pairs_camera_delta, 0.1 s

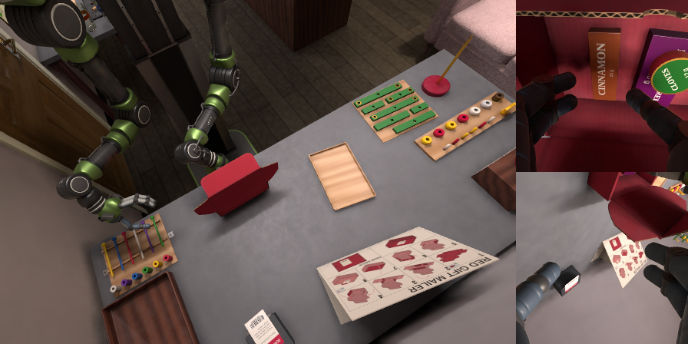R -382 149 889, 91 19 36, 32 -88 -35, 79, tips 0 -49 146, 12 47 147, -12 47 147. L -137 47 1046, 15 63 76, 91 -40 14, 46, tips 0 32 146, 12 -32 147, -12 -30 147. Base. Camera 1813, -11 -41 -91

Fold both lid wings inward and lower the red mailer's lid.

R: position x=+28 y=-8 z=-8 rotation rx=-0.2 ry=-1.1 rz=+0.0 grip=+1 thumb thumb_x=+0 thumb_y=+0 thumb_z=+0 index index_x=+0 index_y=+0 index_z=+0 middle middle_x=+0 middle_y=+0 middle_z=+0 | L: position x=+31 y=-41 z=-32 rotation rx=-3.6 ry=-0.2 rz=+2.2 thumb thumb_x=+0 thumb_y=+0 thumb_z=+0 index index_x=+0 index_y=+1 index_z=+0 middle middle_x=+0 middle_y=+0 middle_z=+0 | base forward=+0 left=+0 turn_left=+0.0
